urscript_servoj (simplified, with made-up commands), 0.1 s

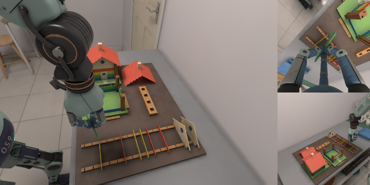R joints 12 13 124 2 35 -33, 366 -81 956, 1 -1 -100, 94 33 0, 0, tips 0 -8 146, 4 4 145, -6 4 145. Torso joints 283. Base. Camera 409 -334 1320, 25 67 -70, 96 -27 8
servoj([0.2083, 0.2276, 2.1714, 0.0374, 0.6101, -0.5775])
rq_move(255)
set_thumb([0.000, -0.008, 0.146])
set_index([0.004, 0.004, 0.145])
set_middle([-0.006, 0.004, 0.145])
set_torso([0.283])
set_base([0.000, 0.000, 0.0000])

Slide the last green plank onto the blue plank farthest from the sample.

servoj([0.1618, 0.2298, 2.1530, 0.0273, 0.6251, -0.6898])
rq_move(206)
set_thumb([0.000, 0.015, 0.130])
set_index([-0.023, -0.013, 0.120])
set_middle([0.022, -0.012, 0.121])
